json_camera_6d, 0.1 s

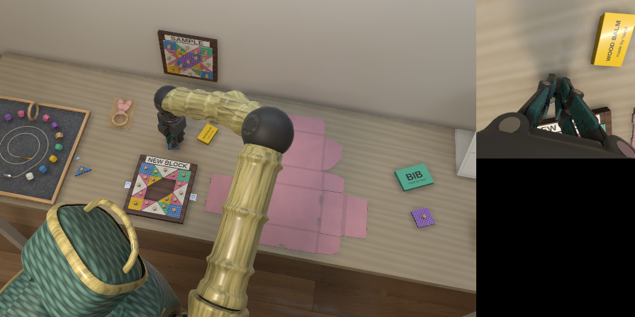R -216 -67 1641, -3 47 88, 75 60 -29, 11. Base. Camera 2251, 3 -47 -88
{"arm": {"position": [-0.216, -0.067, 1.641], "rotation": [0.666, -0.649, 0.368, 0.745, 0.599, -0.292], "gripper": 0.011}, "base": [0.000, 0.000, 0.000]}

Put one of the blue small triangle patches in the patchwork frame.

{"arm": {"position": [-0.216, -0.069, 1.636], "rotation": [0.665, -0.650, 0.368, 0.746, 0.599, -0.291], "gripper": 0.007}, "base": [0.000, 0.000, 0.000]}
